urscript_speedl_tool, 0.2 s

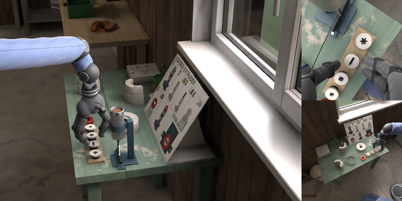R -225 924 1464, 0 100 0, -78 0 -62, 52, tips 0 -38 177, 15 37 178, -15 36 178. Base. Camera 990, 0 47 88, 100 0 0

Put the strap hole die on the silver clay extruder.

speedl(in_tool([0.000, -0.005, 0.053, 0.00, 0.00, 0.05]), a=5)
rq_move(171)
set_thumb([0.000, 0.006, 0.000])
set_index([0.000, -0.006, 0.000])
set_middle([0.000, 0.000, 0.000])
set_base([0.000, 0.000, 0.00])
